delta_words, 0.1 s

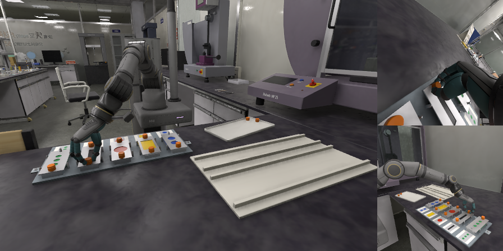R -283 276 480, -5 100 -4, -75 -7 -66, 10, tips 13 28 103, 17 51 105, 3 49 104. Base. Camera 1112, 0 35 94, 100 1 0

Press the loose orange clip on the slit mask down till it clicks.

R up 3 close 10t501512496i500489497m500497499
